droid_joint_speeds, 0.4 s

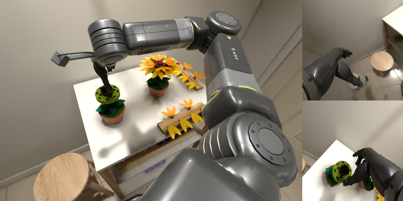R joints 106 58 -91 128 59 -92 87, 454 -237 1036, 9 -3 -100, 94 -32 10, 65, tips 15 -7 124, 18 100 126, 5 46 88, -10 40 66, -21 39 59. L joints 97 69 -65 125 81 -86 46, 415 260 1095, 0 -1 -100, -99 17 0, 96, tips 15 12 123, 21 -106 124, 4 -106 125, -13 -107 122, -28 -104 102. Torso joints 276. Base. Head -47 46. Camera 73 -58 1364, 44 -51 -74, -73 -69 4

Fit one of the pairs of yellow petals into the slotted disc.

[0.00, 0.00, 0.00, 0.00, 0.00, 0.00, 0.00, 0.25, 0.000, 0.000, 0.000, -0.002, 0.003, -0.002, 0.001, 0.000, -0.012, 0.000, 0.000, 0.000, 0.000, 0.000, 0.000, 0.00, 0.00, 0.00, 0.00, 0.00, 0.00, 0.00, 0.00, 0.000, 0.000, 0.000, 0.000, 0.000, 0.000, 0.000, 0.000, 0.000, 0.000, 0.000, 0.000, 0.000, 0.000, 0.000, 0.000, 0.000, 0.000, 0.000, 0.00, 0.00]
